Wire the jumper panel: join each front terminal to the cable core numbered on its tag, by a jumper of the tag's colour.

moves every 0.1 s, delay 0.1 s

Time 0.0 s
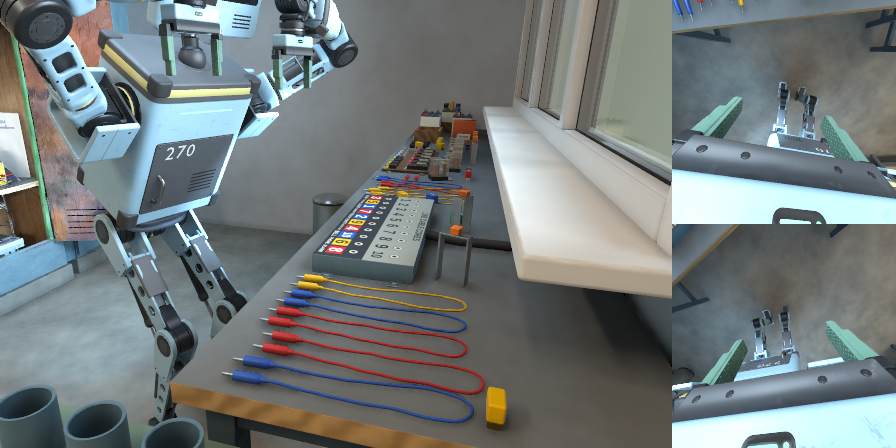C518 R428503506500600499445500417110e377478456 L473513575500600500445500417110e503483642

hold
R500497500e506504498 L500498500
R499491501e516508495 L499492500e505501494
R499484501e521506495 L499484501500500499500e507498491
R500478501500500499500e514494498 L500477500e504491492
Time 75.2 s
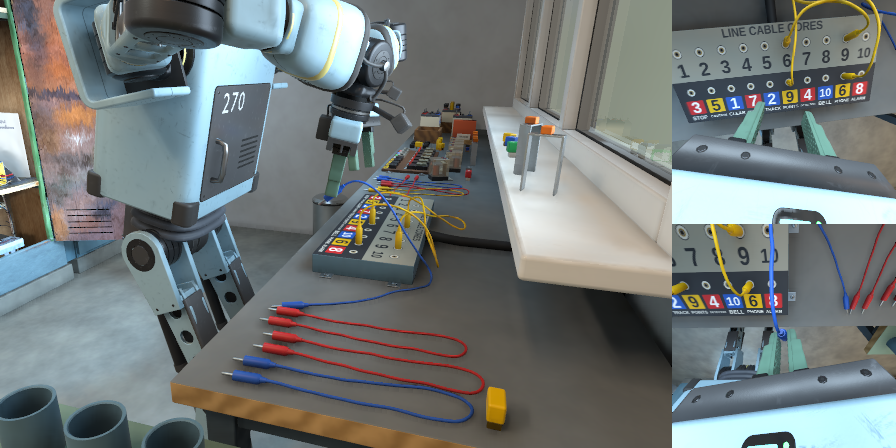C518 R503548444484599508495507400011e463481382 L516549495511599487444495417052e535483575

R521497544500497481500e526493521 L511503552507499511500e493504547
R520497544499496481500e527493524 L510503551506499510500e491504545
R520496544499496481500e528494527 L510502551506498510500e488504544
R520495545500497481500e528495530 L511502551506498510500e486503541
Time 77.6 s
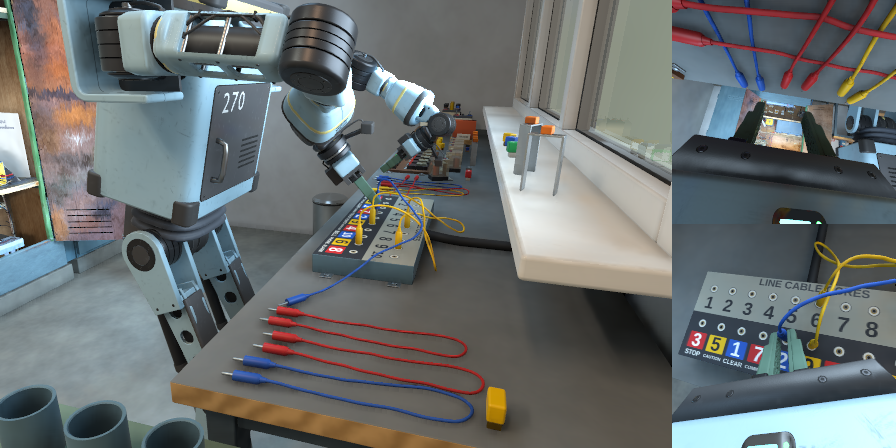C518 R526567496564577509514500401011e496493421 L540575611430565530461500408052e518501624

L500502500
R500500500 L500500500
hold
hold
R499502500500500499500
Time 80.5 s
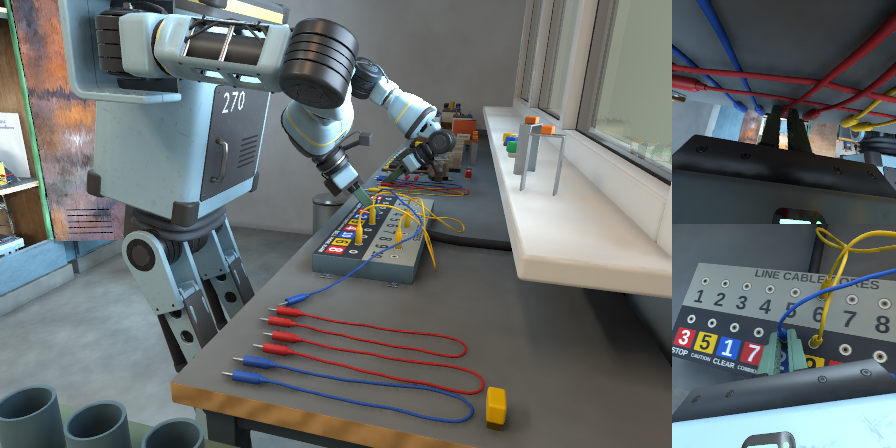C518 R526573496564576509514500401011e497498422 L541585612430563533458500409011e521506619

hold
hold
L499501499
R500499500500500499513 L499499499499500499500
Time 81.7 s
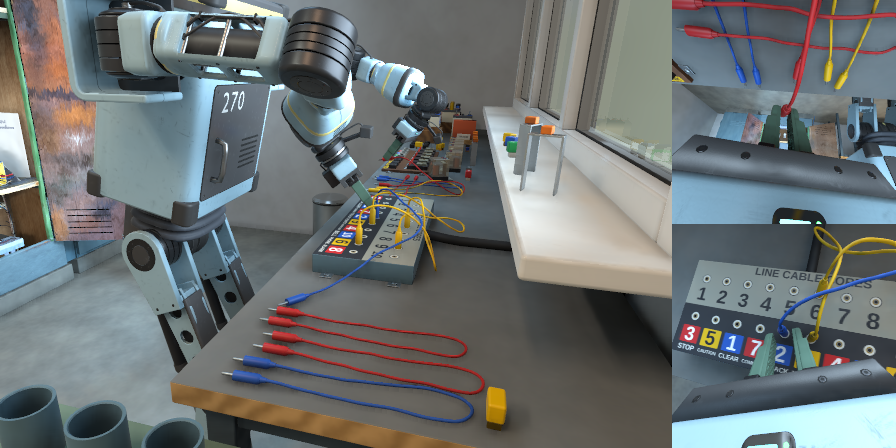C518 R523568495558581507514499401024e496495421 L541562606449583524454498411011e509494634

R490462488494497517500e493456490 L498469478490502486500
R491461483494496518528e489459486 L497478471490502486500
R490468476493495518500 L496488462491501485500e492494506
R487479468493495518500 L496493457491501485500
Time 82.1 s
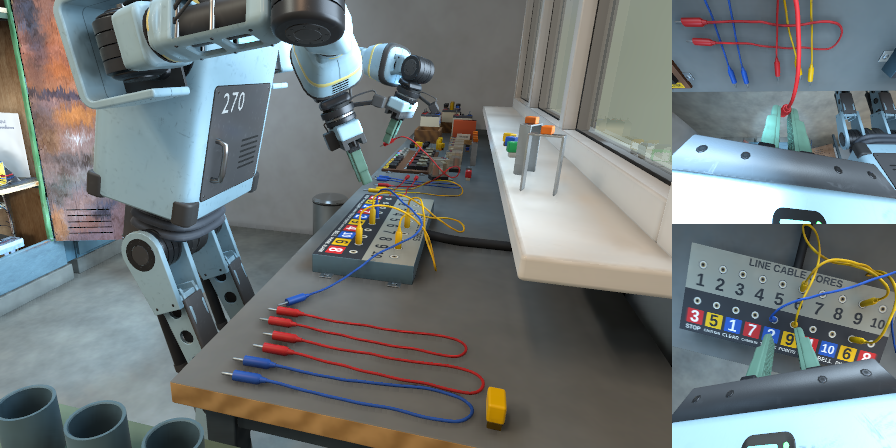C518 R519553489537593502520495402037e493478416 L540550595470595512451496413011e501489642

R484492460493495518500 L496495455490502485500
R481502454493495518500 L495496455490502485500
R481504452493495518500 L495495455490502485500
R481504452493495518500e481500476 L496496455491502485500
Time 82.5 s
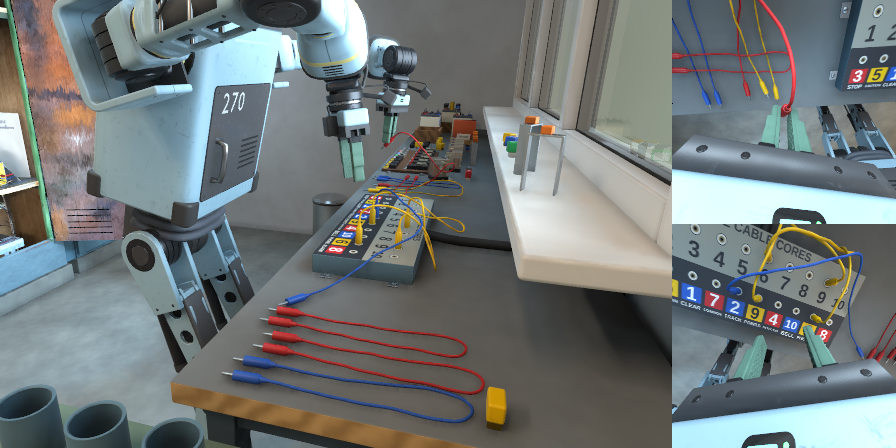C518 R511550469508599493531491405052e484473402 L537547573496600497447495415011e500488642

R481504453493495518500e483500480 L496496455491502485500
R481504453493495517500e484502482 L496496456490502485500
R481505453493495517500e485504484 L496496456490502485500
R482503452492495517500 L496497457491502484500
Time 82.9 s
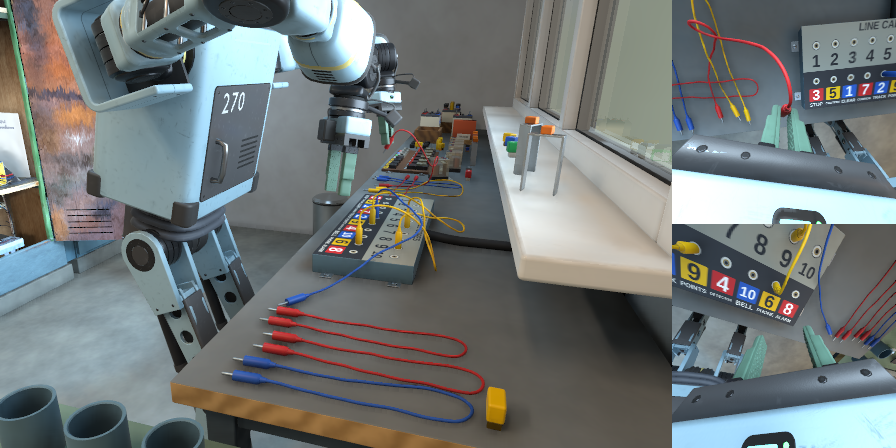C518 R503552448484597483541491409052e476474394 L536546554518597483444496418011e505487638

R481504452492495518500 L496502460491502484500
R482507454493495518500 L497513467491502485500
R483508456493494517500 L499524475491502485500e509516492
R485515461493494517500 L501533483491503486500e504522495
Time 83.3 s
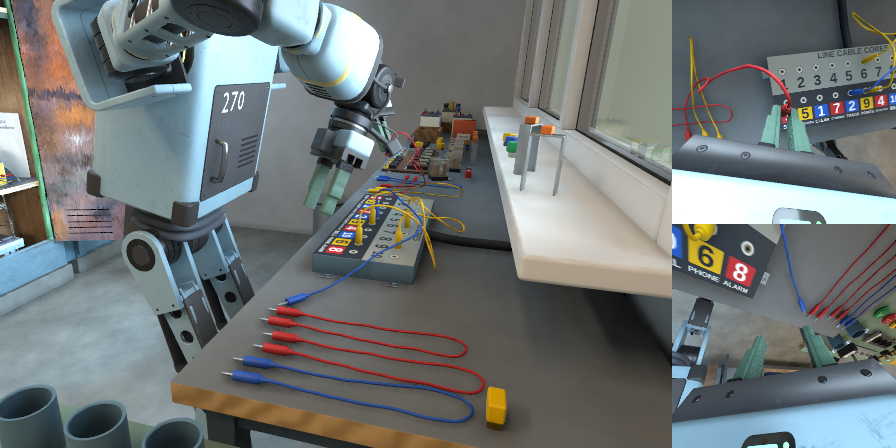C518 R496554430464589472549493413052e472476390 L534549540537588471441498419011e510490633

R488526468492495517500e510516505 L500537488492503487500
R490535474492495517500e517522511 L499536494494501490500
R492537478493495516500e518526514 L499530498497500494500
R493535483495496513500e516526513 L500524500499500497500
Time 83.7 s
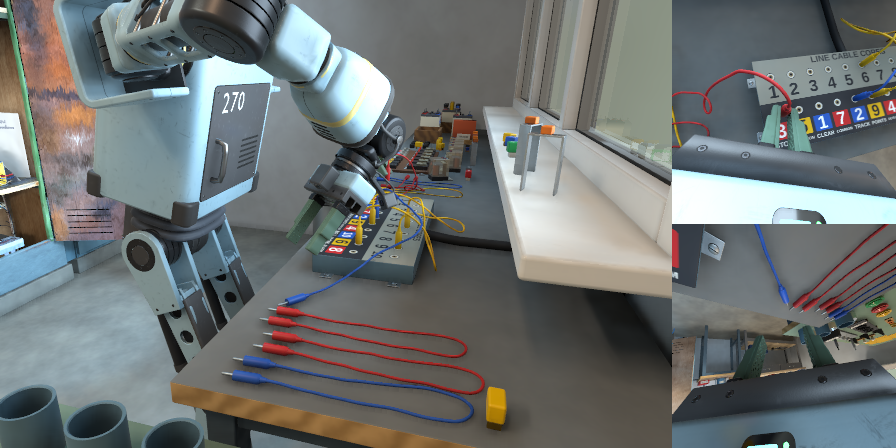C518 R490566417446574460557497418052e475483391 L534564535549578461439499421011e512500632

R495525488496497509500 L500516500
R497514494497498505500 L500509501
R499505498
L500501501
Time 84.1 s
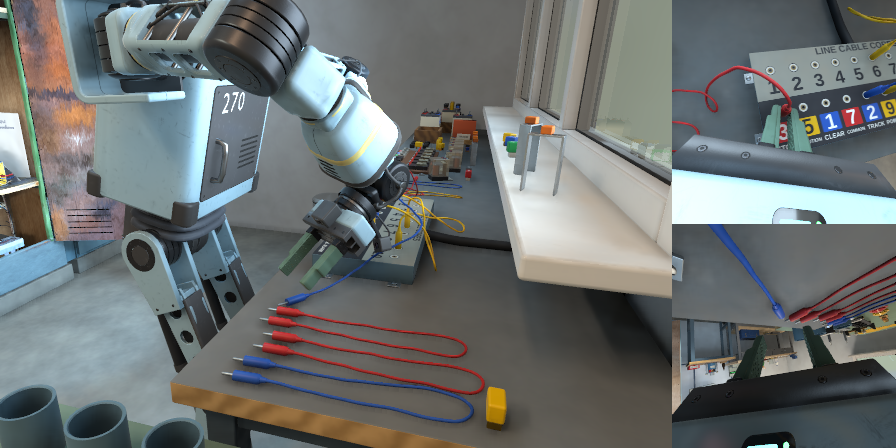C518 R488576412439564454560500420052e480492395 L534569535551577460439500421011e512505631

hold
hold
L502499500499500500500
L504498501498500500500
L504498501
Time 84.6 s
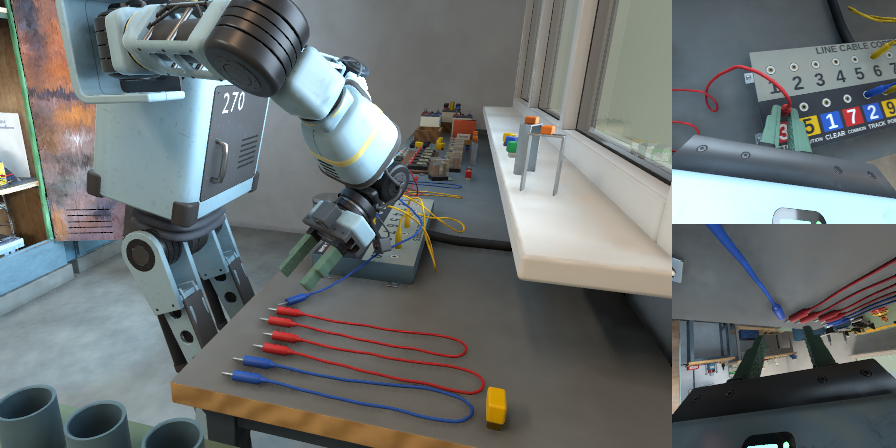C518 R488576412439564454560500420052e480492395 L534569535551576460439499421011e511505631

L502499501499500500500
L501502500
L500505500
L500507500
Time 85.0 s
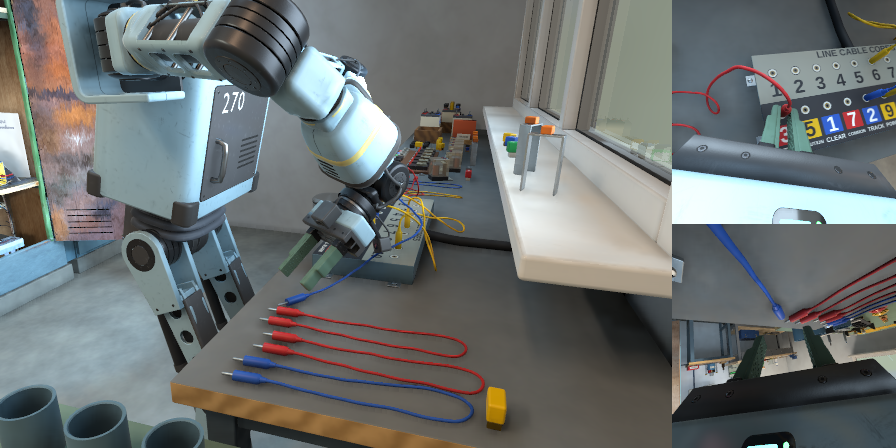C518 R489576412439564454560500420052e480492395 L535569535551576459439498421011e510504632

L500507500
L499506501
hold
hold
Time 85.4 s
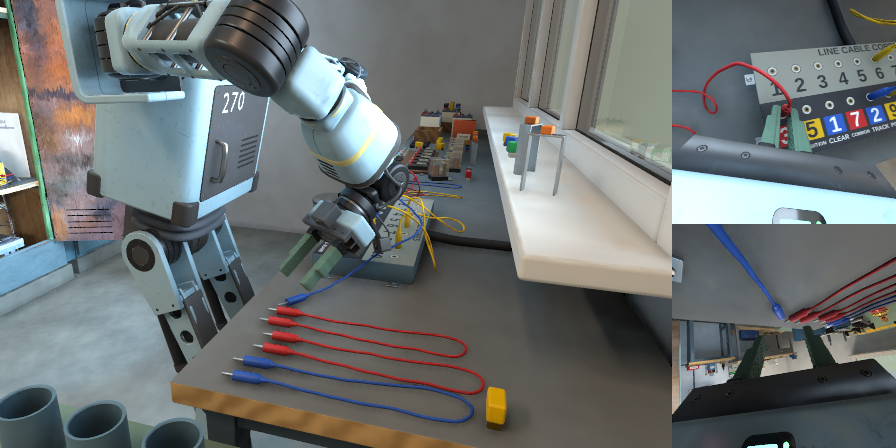C518 R488576412439564454560500420052e480492395 L535571535551575458438498421011e510506632

R501503500500499500467 L499508501
R501506500 L499513501502500502500
R501509500500498500500 L499515501
R501512500500498500500 L499516502502500503500
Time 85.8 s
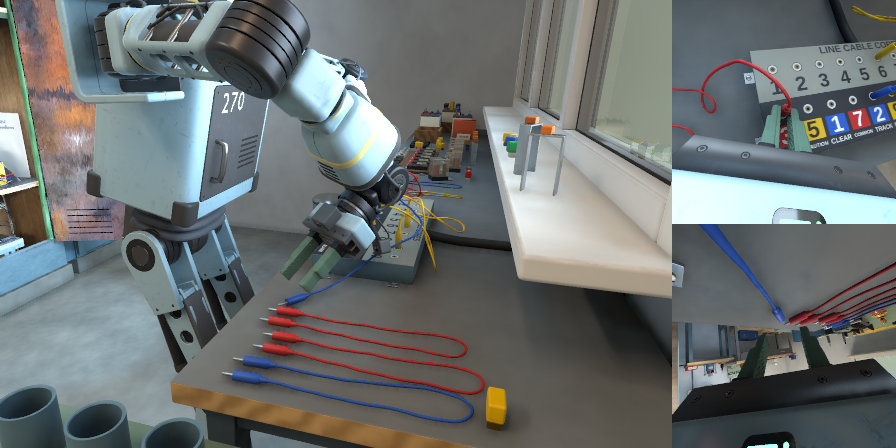C518 R489577412439564453561500421037e480493396 L535573535551575458438499421011e510507632

R501514500 L499514502
R501513500500499500500 L499511502
R501510500 L499505501501500502500
R501507500 L499500501500500501500
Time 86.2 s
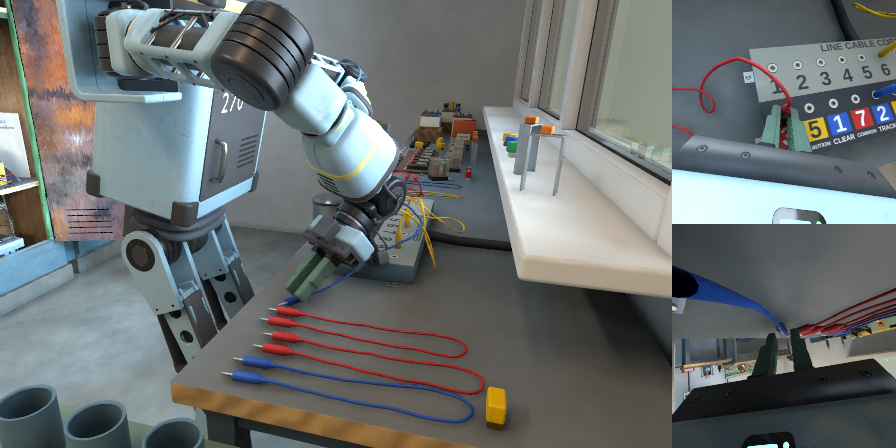C518 R489583412440564452563500422019e482497397 L535574535551575458438499421011e510507631

R501503500 L499499501
hold
hold
R501502500501500499481
hold
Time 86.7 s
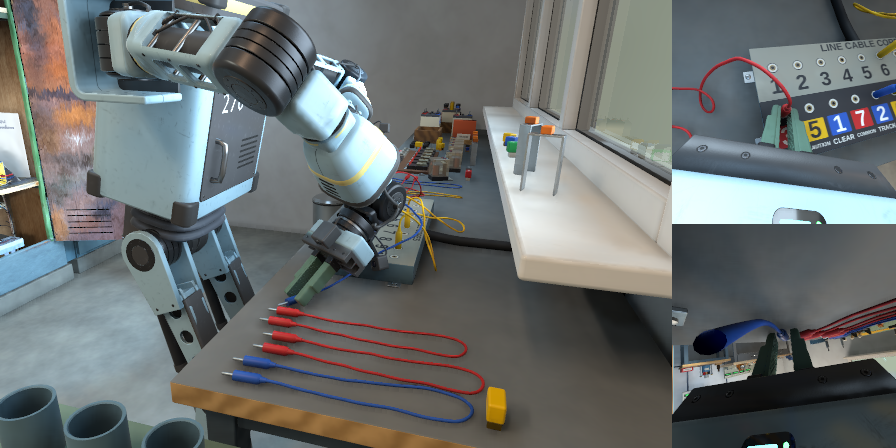C518 R489584412440563452563500422019e482498397 L535574535551575458438498421011e510507632

hold
hold
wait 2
R500498501 L499499501500500500513
R500491502501500498500
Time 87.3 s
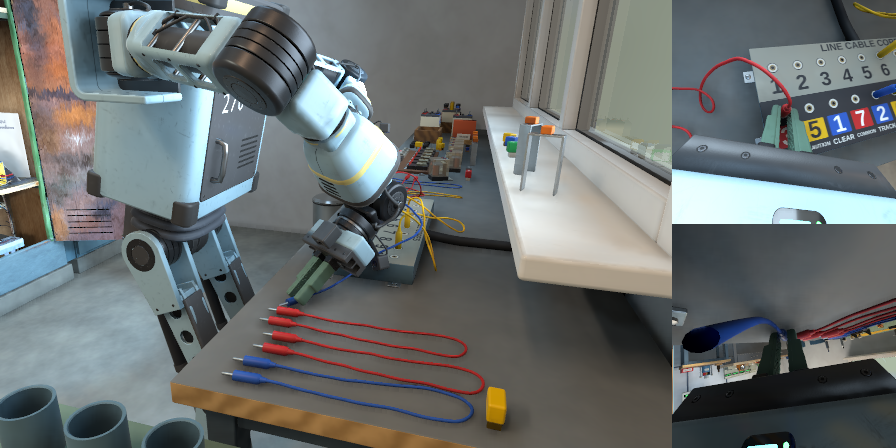C518 R489584412440564452563500422011e482498397 L535574535551575458438498421011e510507632

R502477504502501495500
R504465507503503493500e489472488 L499499501501500501500
R506457509505504490500e484466486 L499497501502500503500
R507453512505504488500e480465484 L498495501504500505500
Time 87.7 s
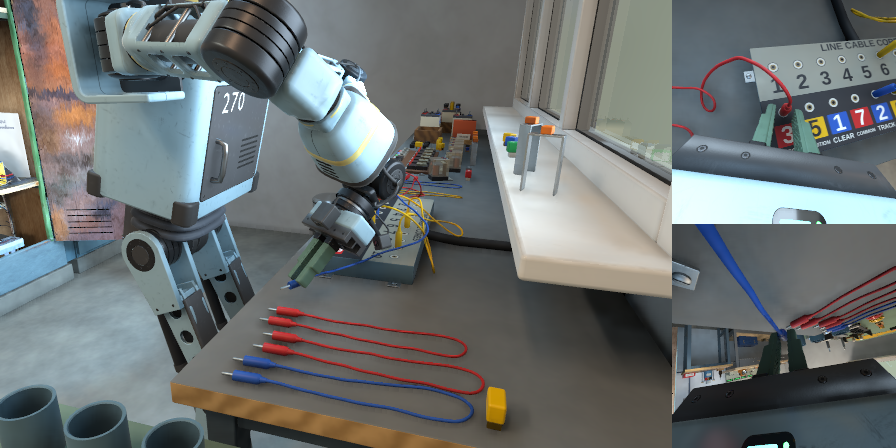C518 R490575414444569455562498421011e479490394 L535574535551576458438498421024e510507632

R508453515506504486500e479469486 L495492503506500508500
R509458517506504487500e482474490 L493489505509500512500
R515468525506504487500e493480499 L494483507510499514500
R520481534506504486500 L495479508510499515500
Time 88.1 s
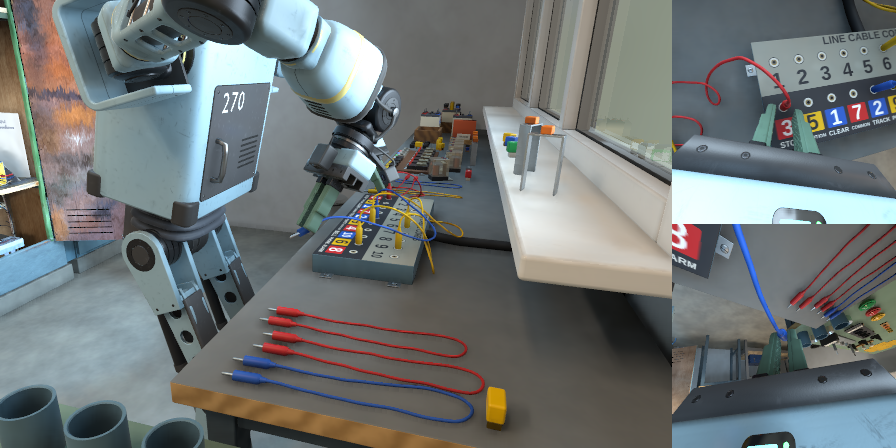C518 R493555420457583464556493417011e470477388 L533570537541584466438498421024e512502630

R525491542506504486500 L497472510510498515500e507473495
R527496546506504486500 L499466512509497516500e504471496
R527499547506505486500 L501466515509496516500
R527499547507505485500 L502469518509496516528
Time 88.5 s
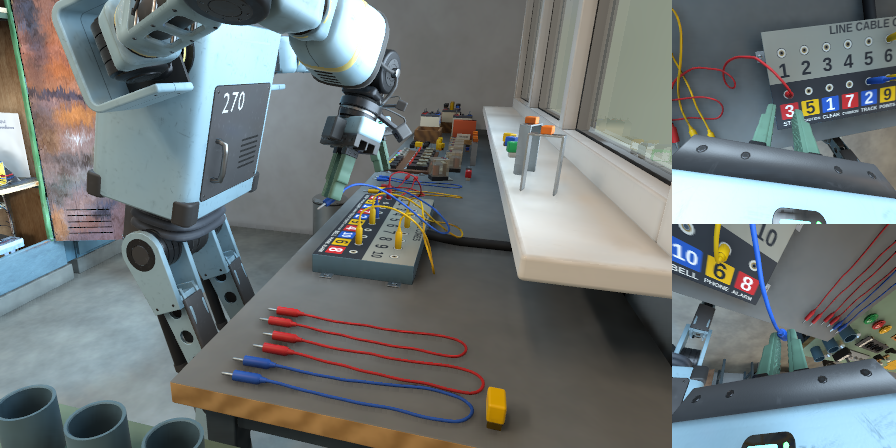C518 R503549437474593474549490413011e475473393 L532558541522595480441496419024e515490629

R528498547507504485500e518496521 L502480525508496517500
R528498547506504485500e518495523 L503492533508496517500
R528498548506504485500e518497524 L505500539509496517500
R527498547506504485500e517499524 L506504541509496516500
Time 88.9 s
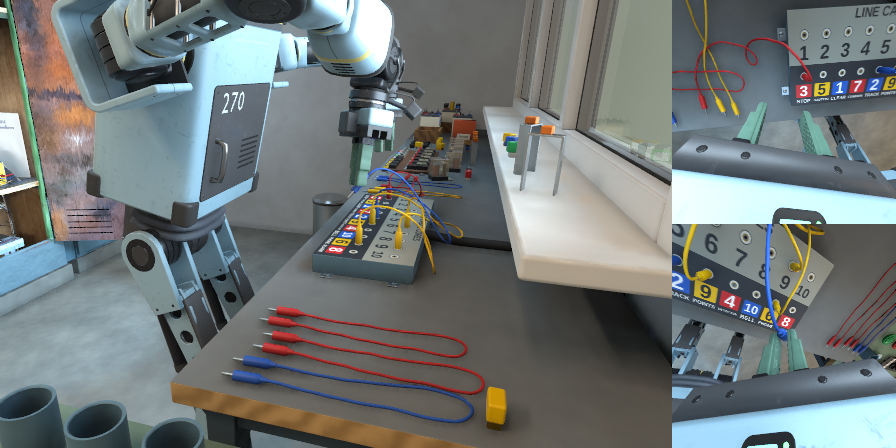C518 R515548458493599484541489409011e483472402 L533549552499600493447493415052e513485631

R528498546507504486500e517500525 L506507542509496516500
R528497547507504485500 L506507543509496516500
R528497547506504485500 L506507543509496516500
R528497547506504485500 L506507542509496516500
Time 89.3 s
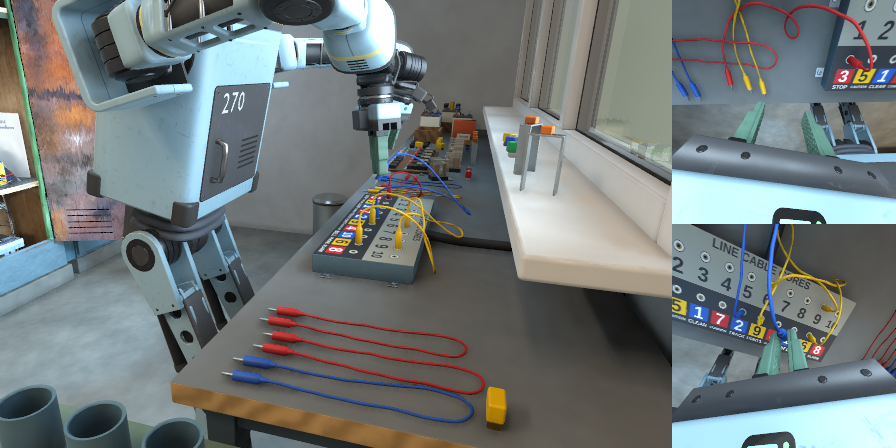C518 R527547478513599494532490406011e491471414 L536552570474597506454493411052e510487634

R528498547506504485500e514502532 L505512538509496516500e505503495
R528497546506504485500e512501534 L505518533509496516500
R528497546506503485500e511503535 L504526528510496516500
R527499546507503485500e510506535 L503534523510496516500
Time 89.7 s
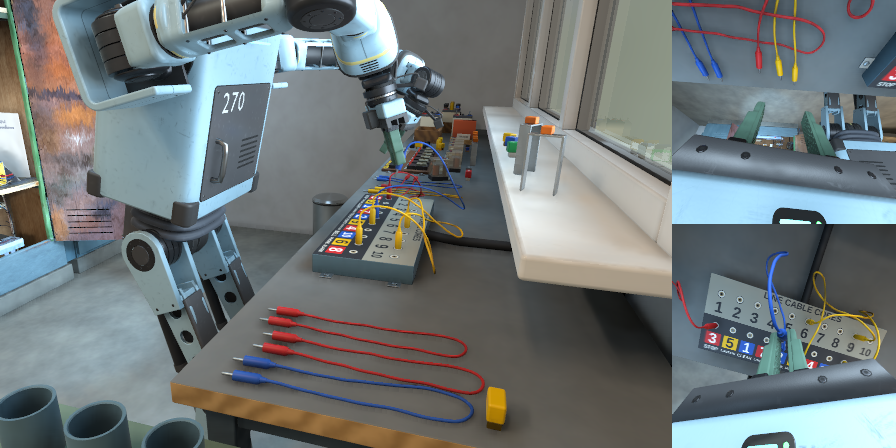C518 R539545499534594501524492403011e497472428 L538557587451586515461494408052e512489632

R524508540507504485500e510512532 L503537520509497515500
R521517533506504485500e508517528 L503534518508497513500
R515529524505504487500e507525522 L502526513506497510500
R509536515505503488500e505528516 L502516508504498506500
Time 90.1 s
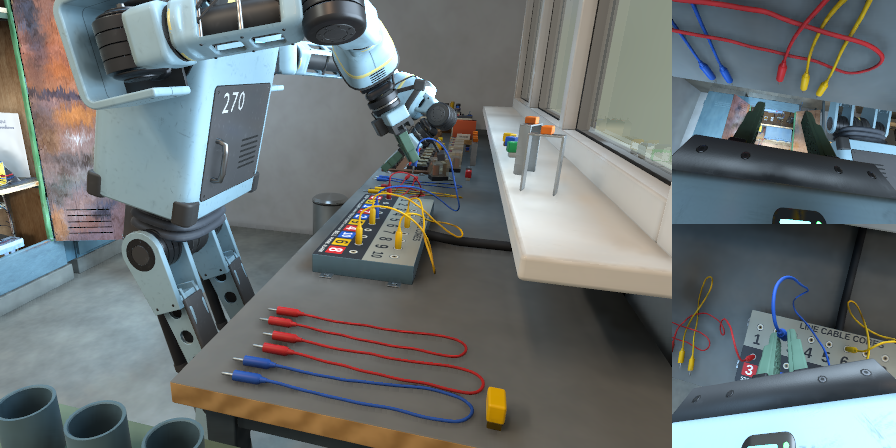C518 R549548517553584507518497402011e501477443 L539572596432569522467498405052e519497623

R505537507503502492500 L500508504503500503500
R502532503502501496500 L500502501501500501500
R501522500501500498500
R500515500
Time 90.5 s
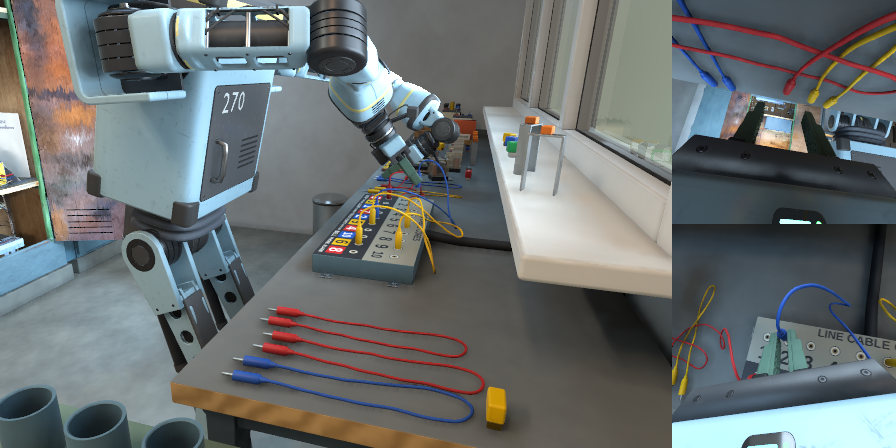C518 R552563521563577509514500401011e503489448 L539576598427564524469500405052e522500619

hold
R499502499
hold
hold
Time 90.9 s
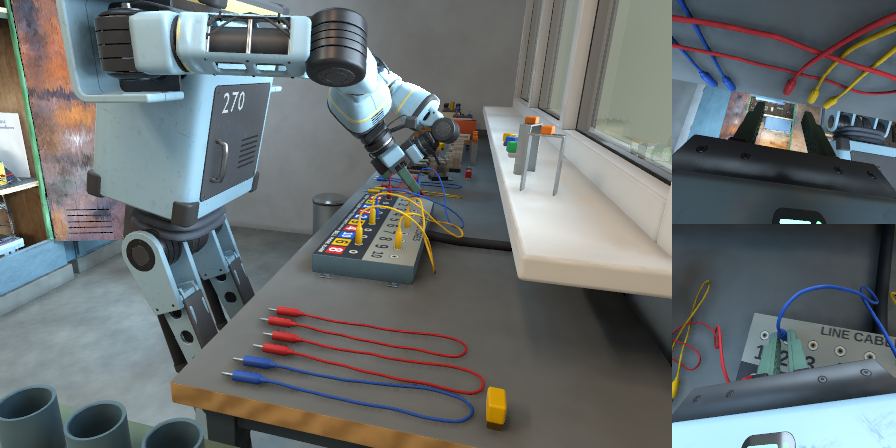C518 R552566522564577509514500401011e503492448 L539576598427564524469500405052e522500619

hold
hold
hold
hold
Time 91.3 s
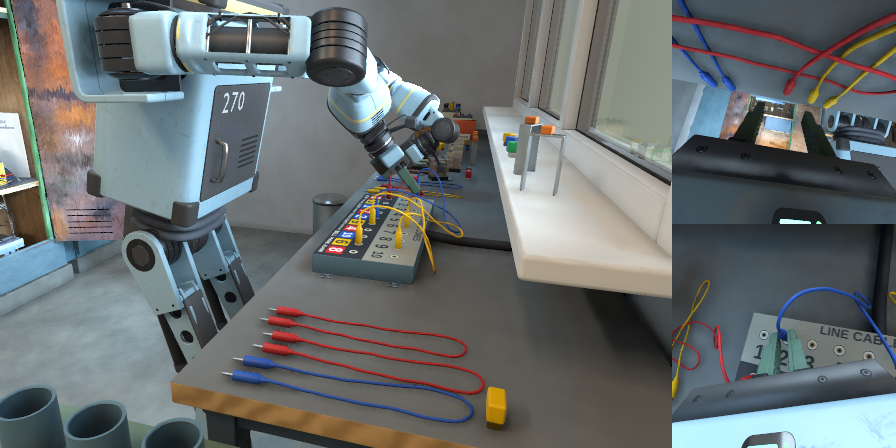C518 R552566521564577509514500401011e503491448 L539576598427564524469500405052e522500619

hold
hold
hold
hold
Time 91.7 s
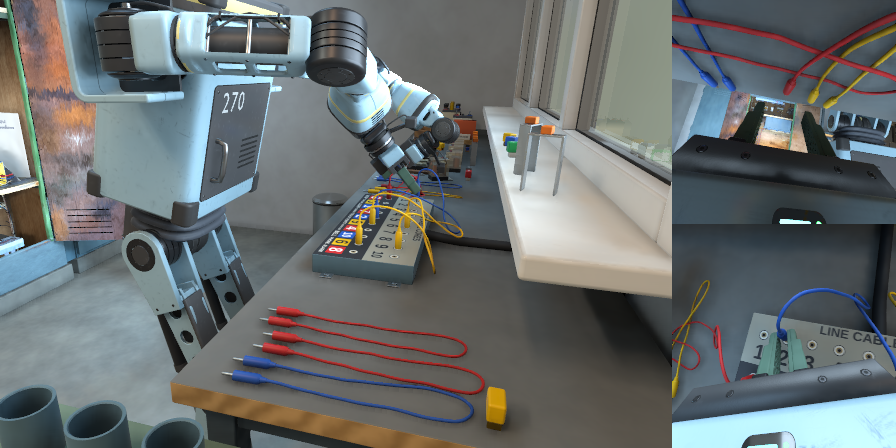C518 R552566521564577509514500401011e503491448 L539576598427564524469500405052e522500619

R501502500
R501503500
R500504500
R500505500
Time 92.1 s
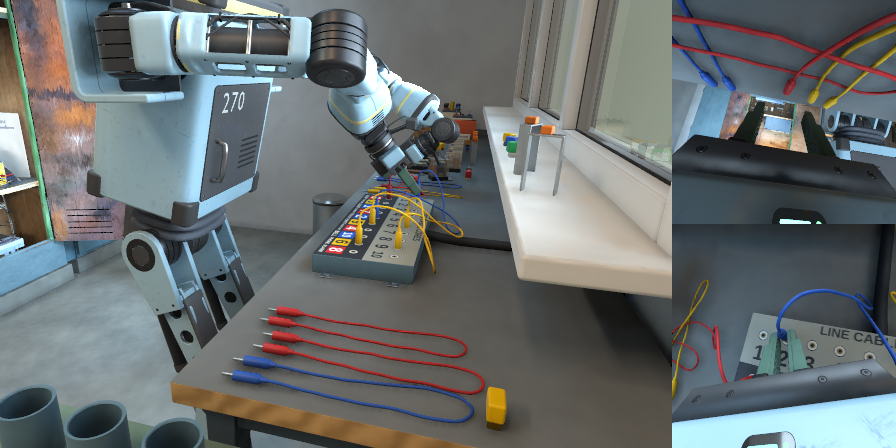C518 R552567521564577509514500401011e503492448 L539576598427564524469500405052e522500619

R500506500
R500506500
R500506500e500501503
R500507500
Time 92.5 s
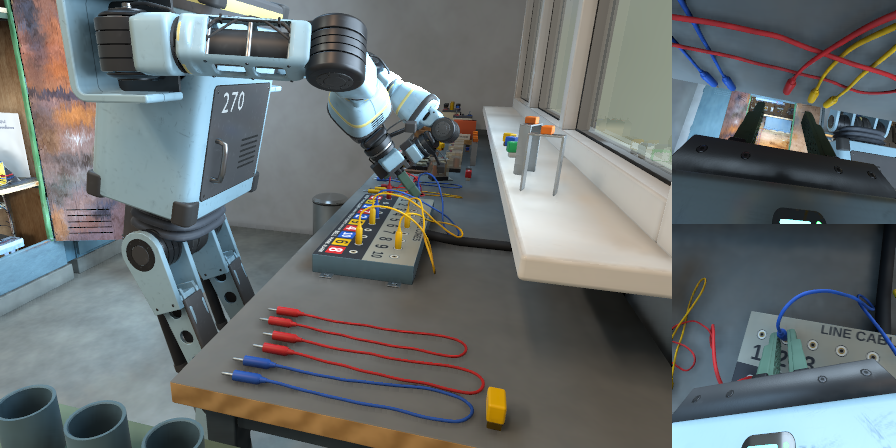C518 R552569521564576509514500401011e503493448 L539576598427564524469500405052e522500619

hold
R501502500
hold
hold
R500506500500500501500 L501503500500501500467
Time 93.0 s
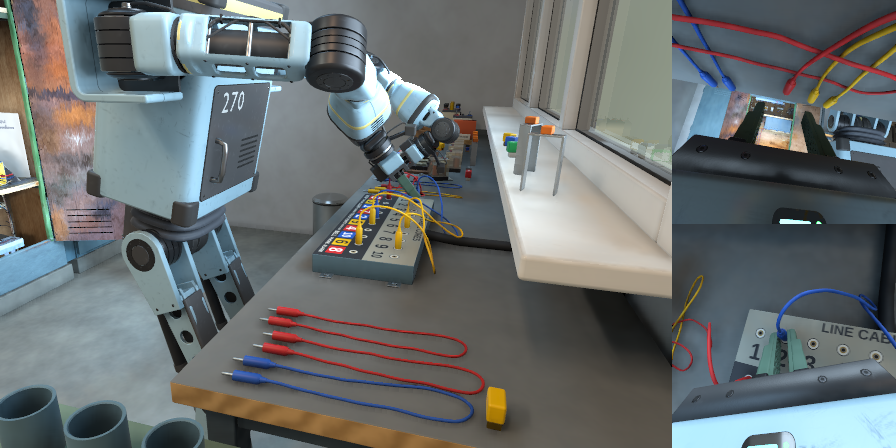C518 R552571521564577509514500401011e503494449 L539576598427564524469500405052e522500619

R500511500 L501506500500502500500
R500514500500500502500 L501510500500502500500
R500515500 L502512500500502500500
L502514500500502500500
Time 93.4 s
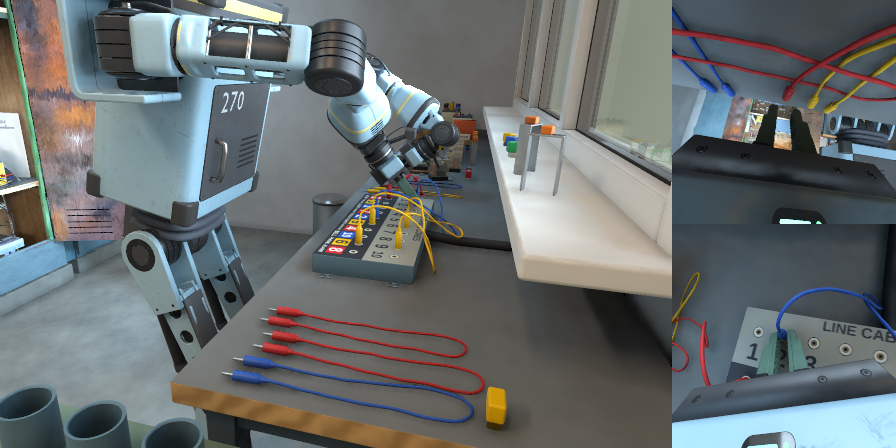C518 R552573521563577509514500401011e503496450 L539579598428564525467500406019e522502617

R500511500 L502514500
R500506500499500502500 L503511501
R500500500499500501500 L502507500
R501499500 L502503500
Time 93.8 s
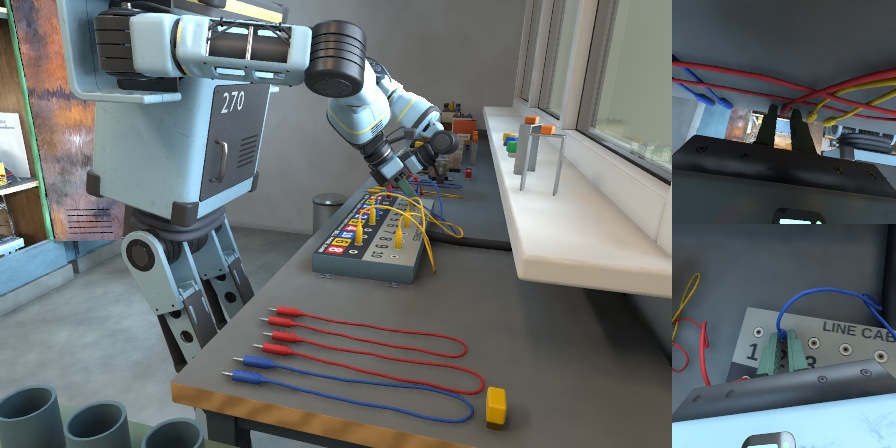C518 R552573521564576509514500401011e503496449 L540584598428564526466500406019e523505615

R501499500500500500500
hold
L501501500500500499481
hold
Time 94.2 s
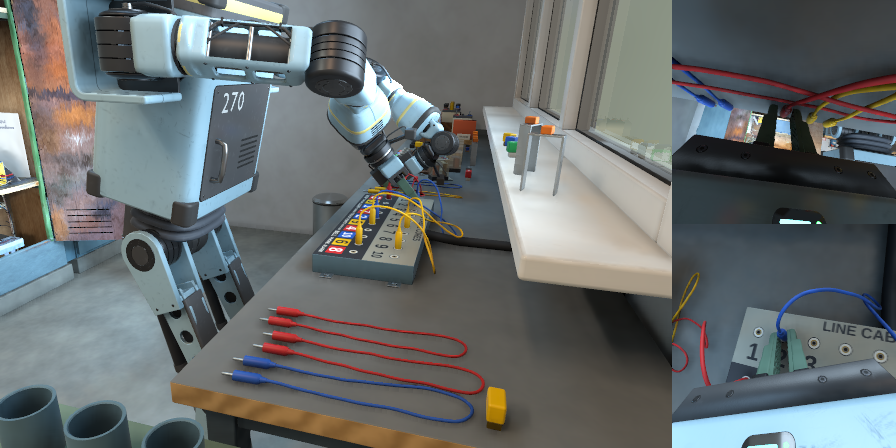C518 R552573521563577509514500401011e503496449 L540585598428564527466500406019e523505615

hold
hold
hold
hold
